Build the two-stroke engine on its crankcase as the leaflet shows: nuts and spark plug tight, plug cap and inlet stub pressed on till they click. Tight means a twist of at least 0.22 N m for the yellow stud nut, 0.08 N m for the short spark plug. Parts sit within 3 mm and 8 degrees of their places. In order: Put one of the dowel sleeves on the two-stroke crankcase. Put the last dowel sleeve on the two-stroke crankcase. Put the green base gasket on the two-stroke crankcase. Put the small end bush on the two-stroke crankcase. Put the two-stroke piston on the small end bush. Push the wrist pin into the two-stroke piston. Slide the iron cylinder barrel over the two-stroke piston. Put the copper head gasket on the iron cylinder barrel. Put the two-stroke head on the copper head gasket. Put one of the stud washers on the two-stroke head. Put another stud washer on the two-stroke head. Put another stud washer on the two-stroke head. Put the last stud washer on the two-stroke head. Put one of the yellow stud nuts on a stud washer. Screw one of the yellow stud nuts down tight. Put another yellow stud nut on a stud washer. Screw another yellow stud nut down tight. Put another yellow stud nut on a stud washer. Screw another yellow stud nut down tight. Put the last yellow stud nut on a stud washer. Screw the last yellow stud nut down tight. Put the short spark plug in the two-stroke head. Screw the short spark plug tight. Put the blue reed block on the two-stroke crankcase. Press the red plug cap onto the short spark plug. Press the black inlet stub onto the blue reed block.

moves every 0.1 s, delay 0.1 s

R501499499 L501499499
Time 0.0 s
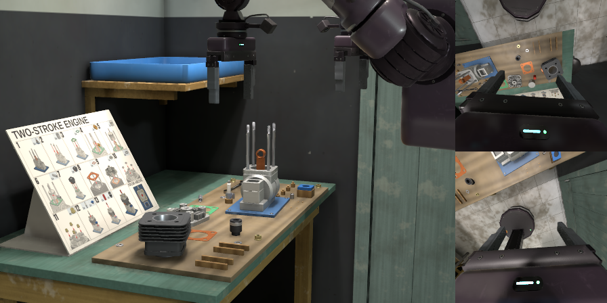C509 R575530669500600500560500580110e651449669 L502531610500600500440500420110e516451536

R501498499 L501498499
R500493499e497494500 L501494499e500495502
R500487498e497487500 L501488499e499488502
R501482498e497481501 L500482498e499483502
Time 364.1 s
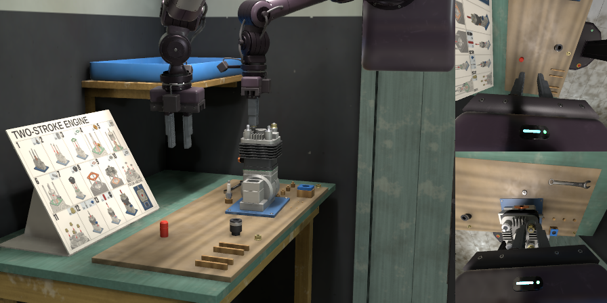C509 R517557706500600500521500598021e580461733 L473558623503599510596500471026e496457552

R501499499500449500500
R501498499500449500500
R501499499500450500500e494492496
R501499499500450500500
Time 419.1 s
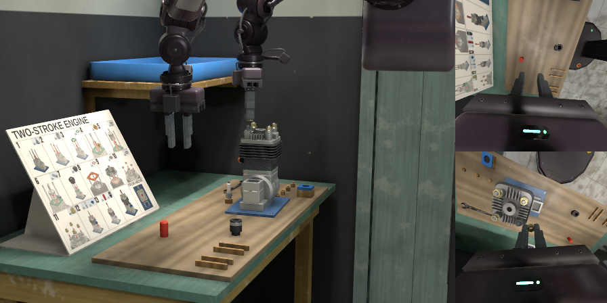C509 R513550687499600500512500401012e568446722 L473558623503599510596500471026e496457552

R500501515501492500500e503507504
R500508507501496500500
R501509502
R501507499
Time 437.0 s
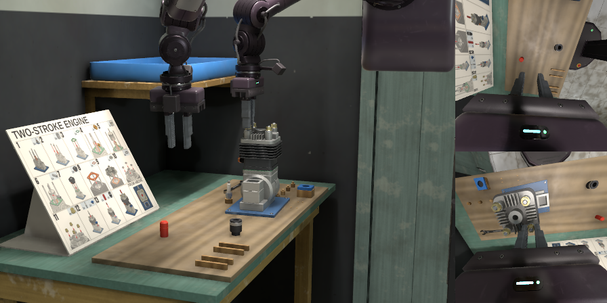C509 R513557692500600500452500412014e570455727 L473558623503599510596500471026e496457552

R501499499500552500500
R501499499500553500500
R501499499500553500500
R501499499500553500500e497507499
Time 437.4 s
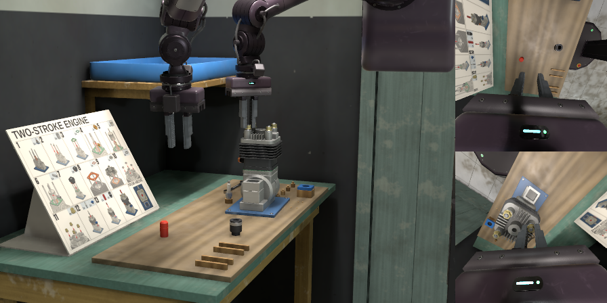C509 R513557692500600500407500465014e571459728 L473558623503599510596500471026e496457552

R501499499500553500500
R501499499500552500500e497499498
R501499499500552500500
R501499499500553500500e498503499
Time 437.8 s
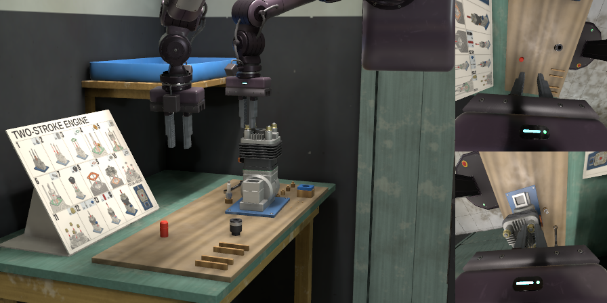C509 R513557692500600500415500553014e571461729 L473558623503599510596500471026e496457552

R501499499500553500500e498498499
R501499499500552500500e498498499
R501499499500552500500
R501499499500553500500
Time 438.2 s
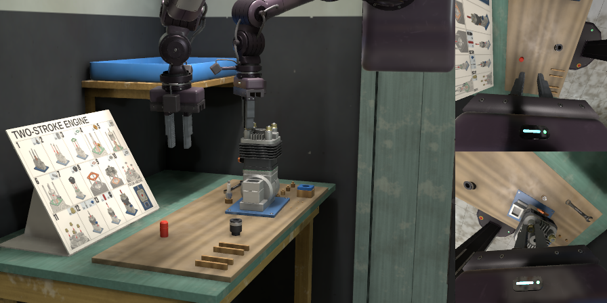C509 R513557692500600500480500598014e571461729 L473558623503599510596500471026e496457552

R501499499500549500500e500506501
R501499499500530500500
R501499499500510500500
hold
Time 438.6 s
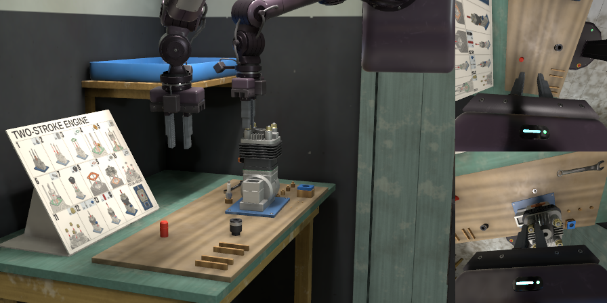C509 R513557692500600500545500590014e572464729 L473558623503599510596500471026e496457552

hold
hold
hold
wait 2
R501499499500500500510
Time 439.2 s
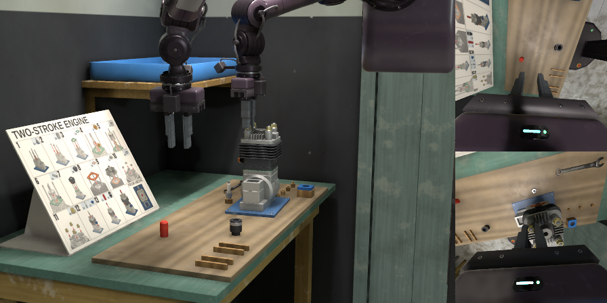C509 R513557692500600500546500589014e572464729 L473558623503599510596500471026e496457552

R501499499500500500507
hold
hold
hold
hold
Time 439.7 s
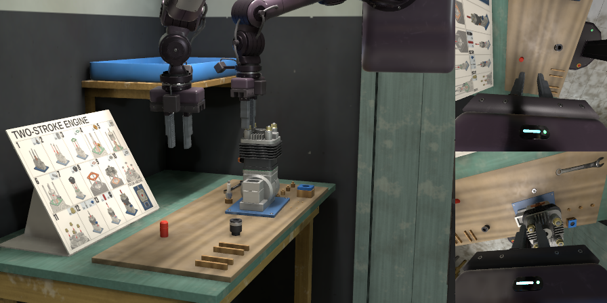C509 R513557692500600500546500589021e572464729 L473558623503599510596500471026e496457552

hold
R501499500500497500500
R501499500500493500500
R501499499500491500500
R501499499500489500500
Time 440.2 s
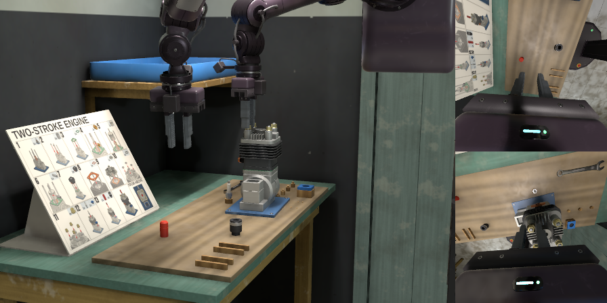C509 R513557693500600500541500591021e572463729 L473558623503599510596500471026e496457552

R501499499500474501500
R501499499500457501500e496493497
R501499499500450500500
R501499499500448500500
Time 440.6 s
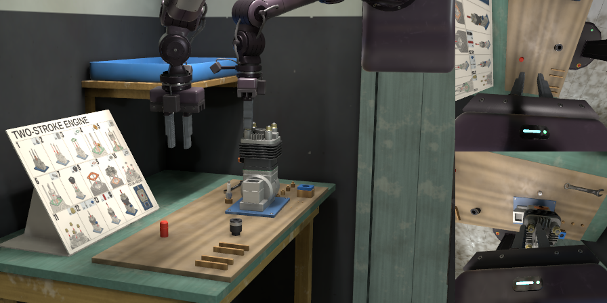C509 R513557692500600500501500600021e572462729 L473558623503599510596500471026e496457552

R501500499500448500500e495492496
R501499500500448500500
R501499499500447500500
R501499499500448501500e495491495
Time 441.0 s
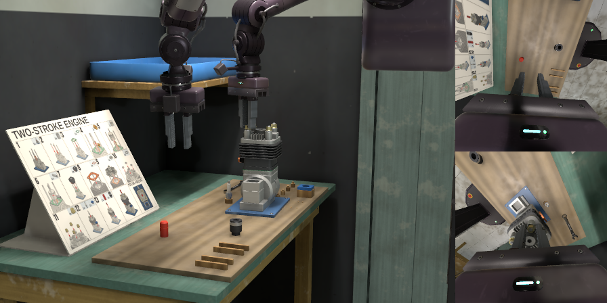C509 R513557692500600499429501570021e571458728 L473558623503599510596500471026e496457552

R501499499500448501500
R501499500501448500500
R501499499500448500500e494491494
R501499499500448500500
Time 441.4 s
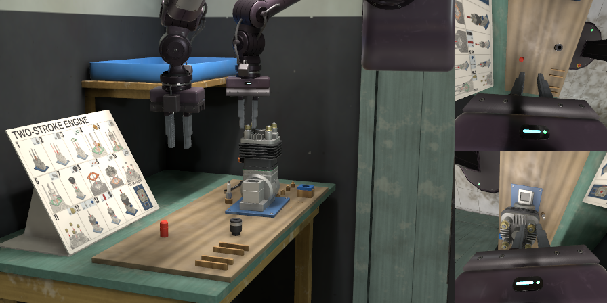C509 R513557692500600500400500497021e570454726 L473558623503599510596500471026e496457552

R501499500500447501500e497497497
R502499500500447500500
R501499499500448500500e498500499
R500499499500448500500e498504500
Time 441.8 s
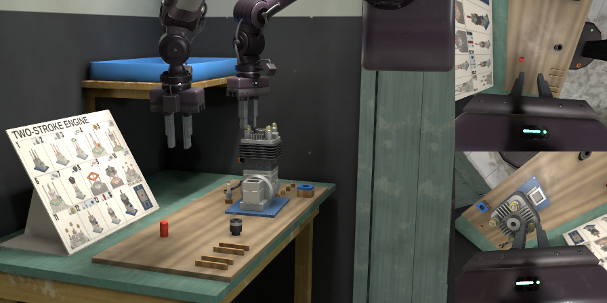C509 R513557693500600500426500432021e569451725 L473558622503599510596500471026e496457552

R501500499500448500500
R501499499500448500500e498500499
R501499499500448500500
R501499500500450500500e498500499
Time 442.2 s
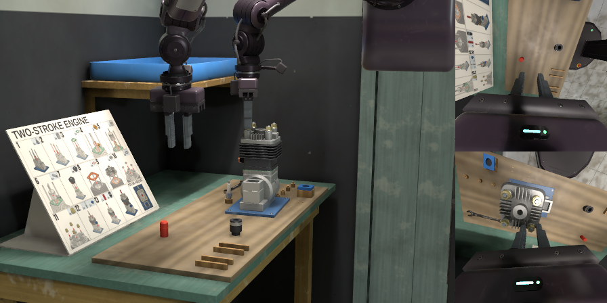C509 R513557692500600500508500400021e569451725 L473558623503599510596500471026e496457552

R501499499500468500500
R502500499500489500500
hold
R501499500500500500479
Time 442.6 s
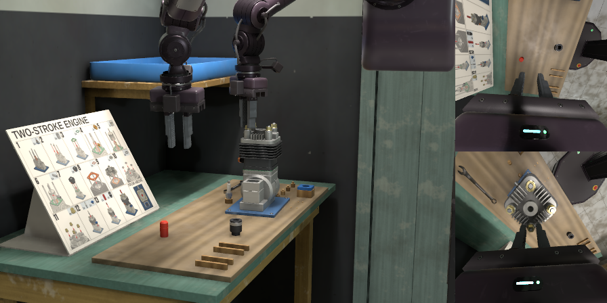C509 R513557692500600500554500416021e569451725 L473558622503599510596500471026e496457552

hold
hold
R501499499
hold
hold
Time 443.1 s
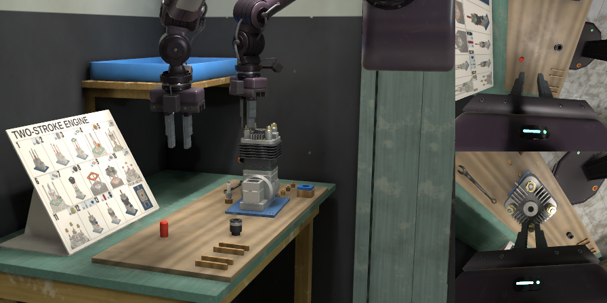C509 R513557692501600500554500416014e569451725 L473558622503599510596500471026e496457552

R501499499500502501500
R501499499500519501500
R501499499500539500500
R501499499500548500500
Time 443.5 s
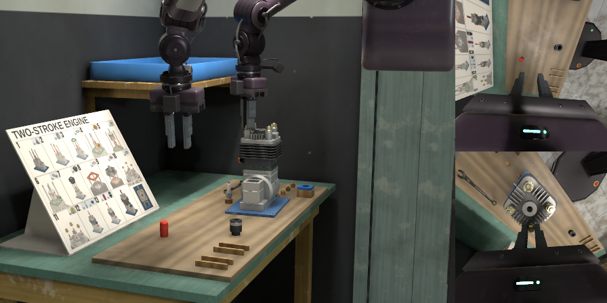C509 R513557692500600500543500410014e569452726 L473558623503599510596500471026e496457552

R501499499500549500500
R501499499500549500500
R501499499500549500500e498508500
R501499499500549500500
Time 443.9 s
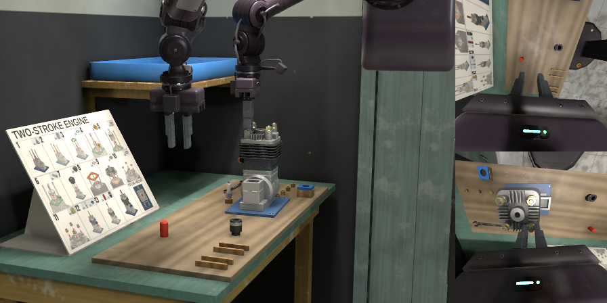C509 R513557692500600500470500405014e570457727 L473558623503599510596500471026e496457552

R501499499500549500500
R501499499500549500500e498508500
R501499499500549500500
R501499499500549500500
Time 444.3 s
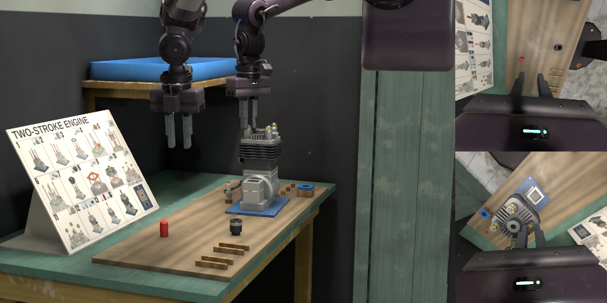C509 R513557692500600500413500451014e571460728 L473558623503599510596500471026e496456552

R501499499500549500500e496499497
R501499499500549500500
R501499499500549500500e498503499
R501499499500549500500e497497498
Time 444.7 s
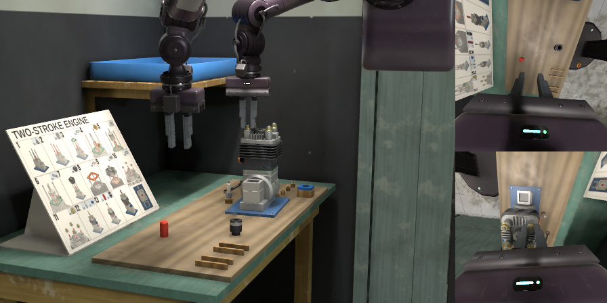C509 R513557692500600500403500525014e571461729 L473558623503599510596500471026e496457552

R501499499500550500500e496496497
R501498499500550500500
R501498499500549500500e498502499
R501498499500549500500e497496498
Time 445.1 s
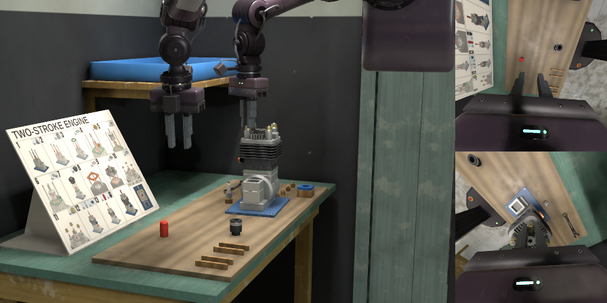C509 R513557692500600500447500585014e572461729 L473558623503599510596500471026e496457552

R501498499500549500500
R501498499500549500500
R501498499500547500500
R501498499500530500500e498504499
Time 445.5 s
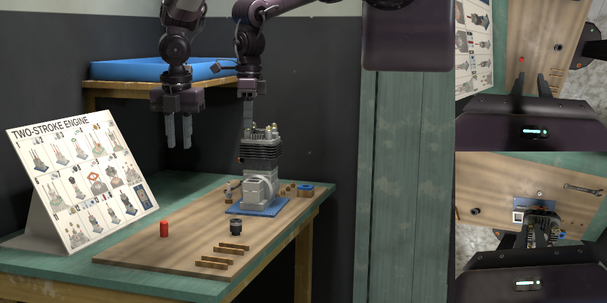C509 R513557692500600500520500598014e572462729 L473558623503599510596500471026e496457552

R501498499500511500500
hold
hold
hold
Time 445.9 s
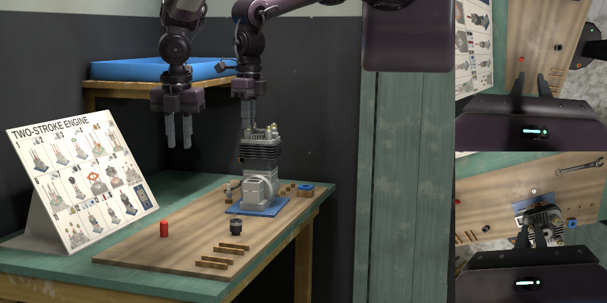C509 R513557692500600500546500589014e572464729 L473558623503599510596500471026e496457552

hold
hold
R501497499
hold
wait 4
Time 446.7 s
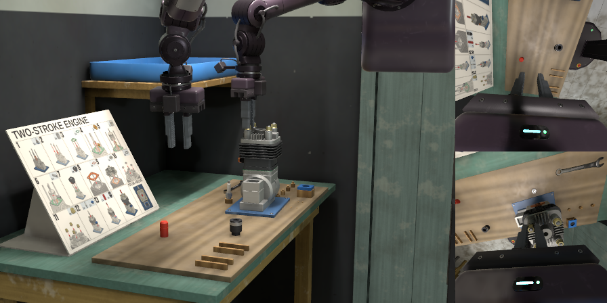C509 R513557692500600500546500589014e572464729 L473558623503599510596500471026e496457552

hold
R501497499500500500510
R501497499500500500507
hold
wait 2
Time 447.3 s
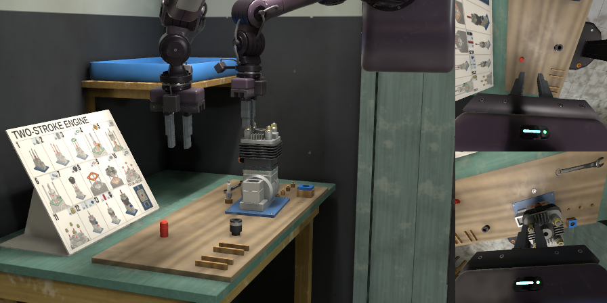C509 R513557692500600500546500589019e572463729 L473558623503599510596500471026e496457552

R502500499500497500500
R501500500500494500500
R501500500500492500500
R501500499500491500500
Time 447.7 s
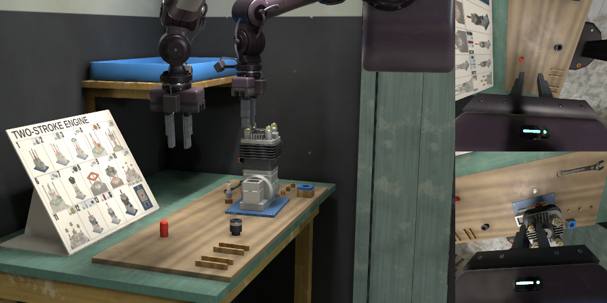C509 R513557692500600500542500591021e572463729 L473558622503599510596500471026e496457552

R501499499500479500500
R501499499500461500500e496492497
R501499499500450500500
R501499499500447500500
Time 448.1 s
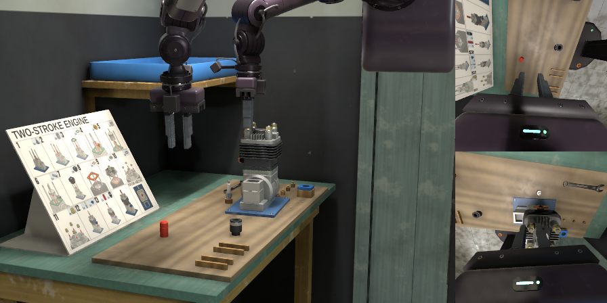C509 R513557692500600500507500600021e572461729 L473558623503599510596500471026e496457552

R501499499500446500500e495491496
R501499499501446500500
R501499499500447501500
R501500500500447500500e496491496
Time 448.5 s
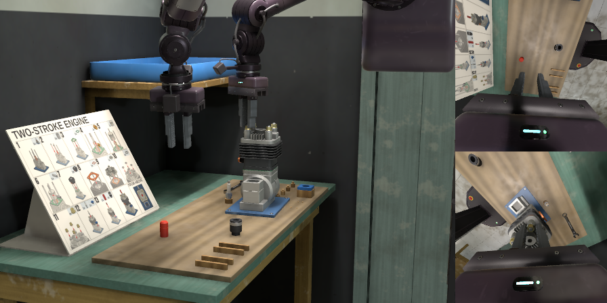C509 R512557692500600500431500573021e570458728 L473558623503599510596500471026e496457552

R501499500500447500500
R501499499500447500500
R501499499500447500500e495491495
R501499500500447501500
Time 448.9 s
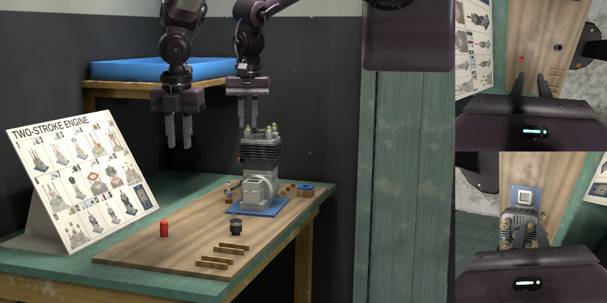C509 R513557692500600500400500499021e570454726 L473558623503599510596500471026e496457552

R501499499500461501500
R502499499500483500500
R501499499
R501499499500500500479
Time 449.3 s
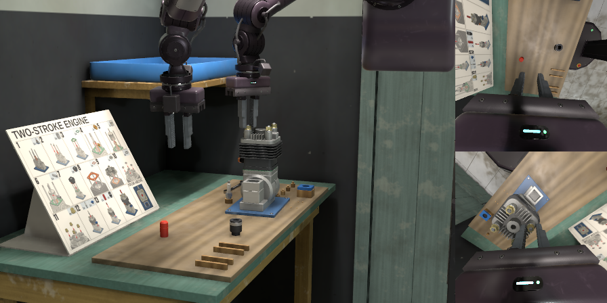C509 R513557692500600500416500446021e569451725 L473558622503599510596500471026e496457552

hold
hold
hold
hold
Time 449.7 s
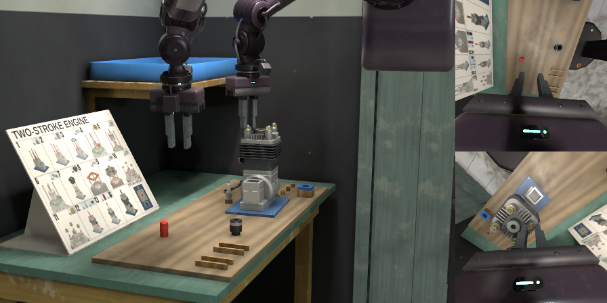C509 R513557692500600500416500446012e569451725 L473558623503599510596500471026e496457552

hold
hold
R500500499500514500500
R500500499500535500500
R500500499500547500500
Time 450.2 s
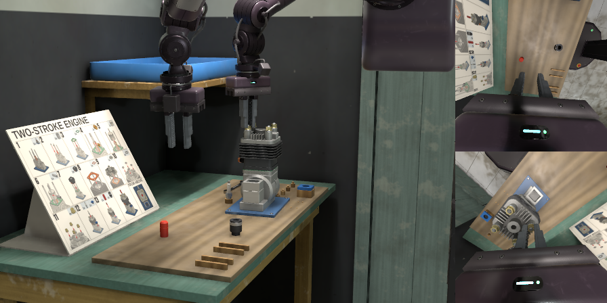C509 R513557692500600500411500454012e569452725 L473558623503599510596500471026e496457552

R501499499500551500500
R501499499500551500500e500509502
R501499499500551500500
R501499499500551500500
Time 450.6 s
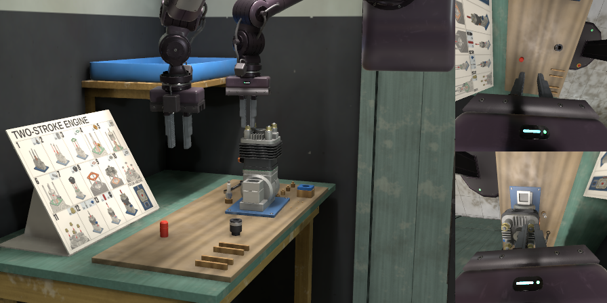C509 R513557692500600500404500527012e570456727 L473558623503599510596500471026e496457552

R501499499500550500500e497508499
R501499499500544500500
R501499499500535500500
R501499499500529500500
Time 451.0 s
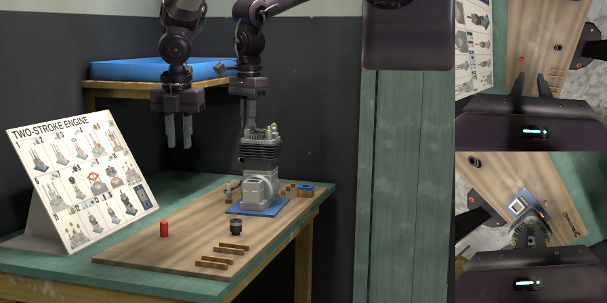C509 R513557692500600500447500585012e571460728 L473558623503599510596500471026e496457552

R501499499500527500500
R501499499500527500500
R501499499500527500500e497500498
R501499499500520500500
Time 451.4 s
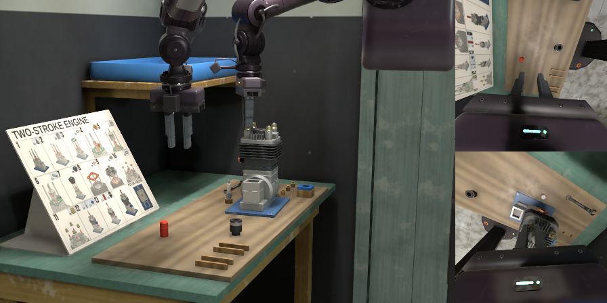C509 R513557692500600500487500599012e572462729 L473558623503599510596500471026e496457552

R501499499500509500500
R501499499500503500500
hold
hold
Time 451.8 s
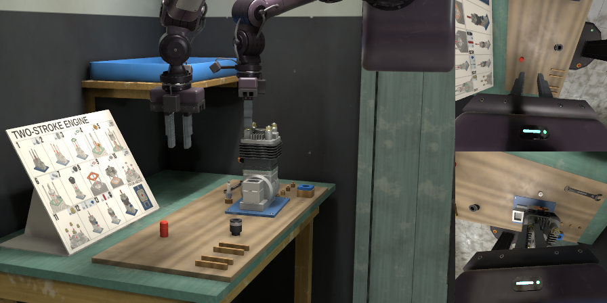C509 R513557692500600500505500600012e572462729 L473558623503599510596500471026e496457552

hold
hold
R501500499
hold
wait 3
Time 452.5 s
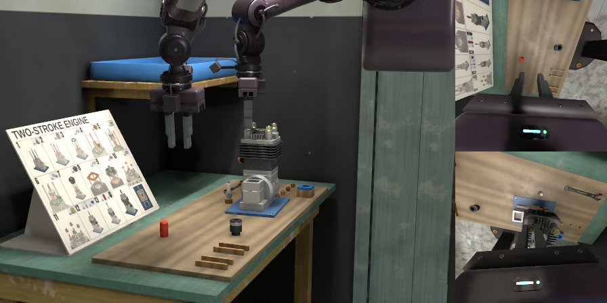C509 R513557692500600500505500600012e572462729 L473558623503599510596500471026e496457552

hold
hold
R501500499500502500500
R501500499500512500500e497499498
R501500499500521500500
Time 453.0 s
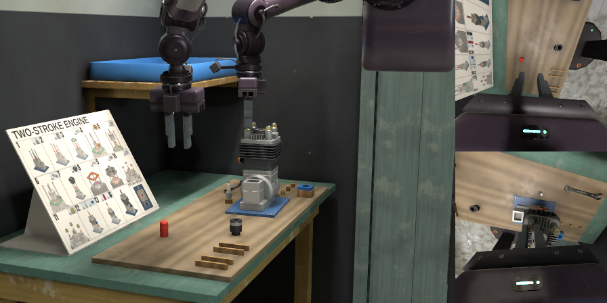C509 R513557692500600500508500600012e572462729 L473558623503599510596500471026e496457552

R501500499500516500500
R501500499500507500500
hold
hold
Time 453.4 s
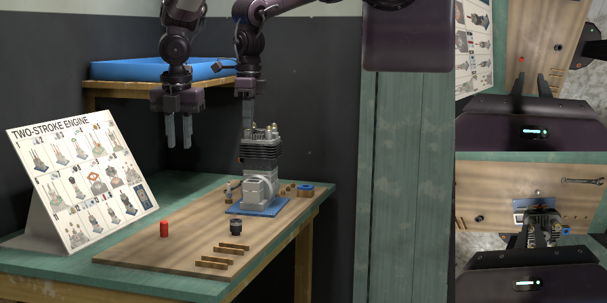C509 R513557692500600500526500597013e572462729 L473558623503599510596500471026e496457552

hold
hold
R501500499500501500510
R501500499500501500508
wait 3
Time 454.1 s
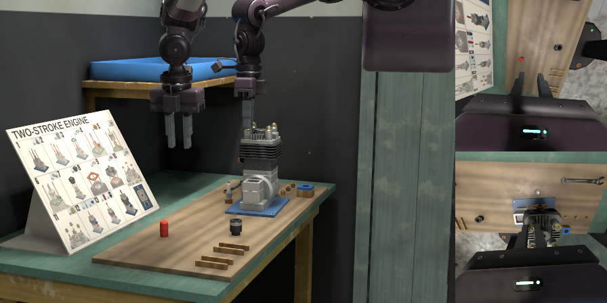C509 R513557692500600500526500597013e572462729 L473558623503599510596500471026e496457552

hold
hold
hold
R501490500e498491498
R502479501e501481498
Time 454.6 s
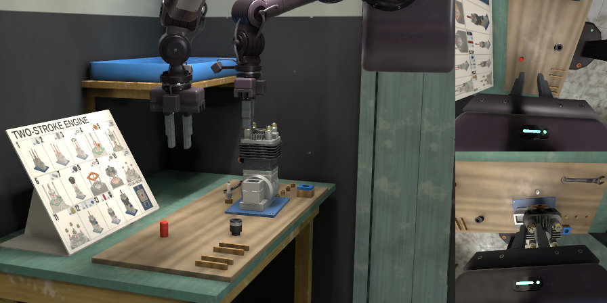C509 R513557692500600500527500596021e572462729 L473558623503599510596500471026e496457552

R505472503e506479500
R508469507e510479501
R509468510e513480502
R510471510e513481501
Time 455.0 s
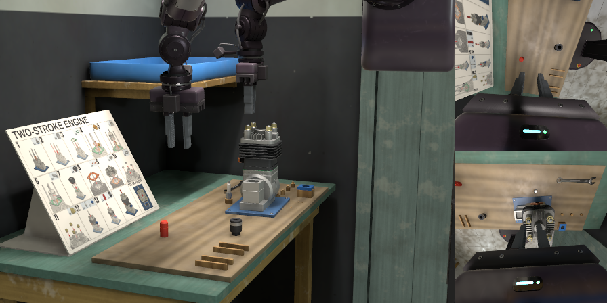C509 R514548694500600500527500596021e575453729 L473558622503599510596500471026e496457552

R509476508e510482499
R506482505e506487498
R503490502
hold
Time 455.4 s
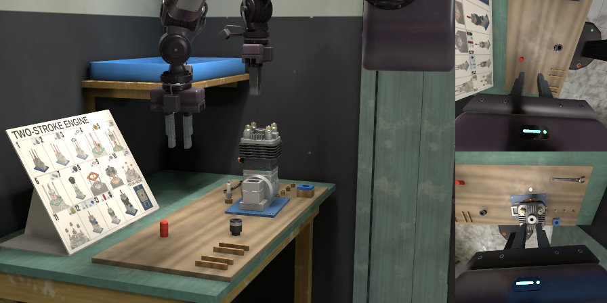C509 R517535698500600500527500596021e582446730 L473558623503599510596500471026e496457552

R501499499
hold
R501500499 L501500499
R501504499e497506499 L501504499e499508502
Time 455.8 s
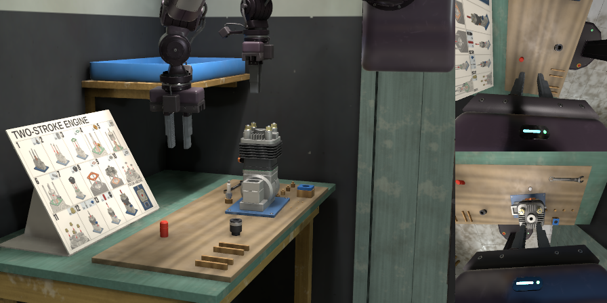C509 R518535699500600500527500596021e582445730 L473558623503599510596500471026e496457552

R501512499e497514499 L501512499e499516502
R501520499e497520499 L501520499e499521503
R500522499e497522499 L501523499e499523503
R501520499e497521499 L501521499e500522502
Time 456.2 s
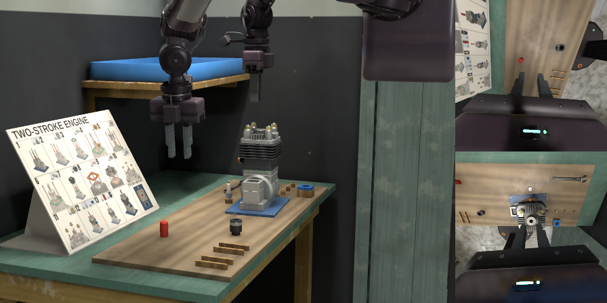C509 R518542698500600500527500596021e582451730 L473565623503599510596500471026e496463552

R501515499e498518499 L501515499e500518502
R501507499 L501506499e500510502
hold
hold
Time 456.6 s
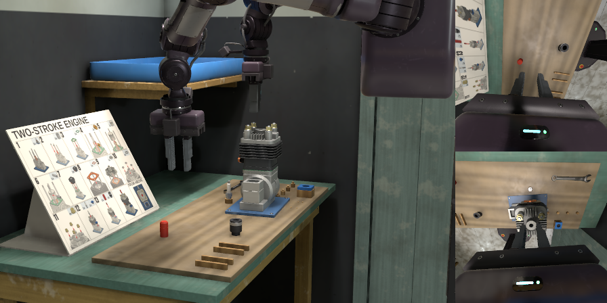C509 R517547698500600500527500596021e582458730 L473571623503599510596500471026e496470552

hold
hold
R506488499500488498500e499488495 L501500499
R512476499499475495500e502475491
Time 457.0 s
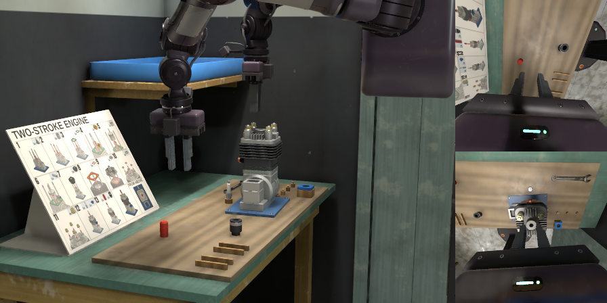C509 R518547698501600500524500597021e582458730 L473571623503599510596500471026e496470552

R515469498500469494500e502468486
R516467498501467494500e501468484
R516466499501467493500e501466480
R515468501502466493503e501464476
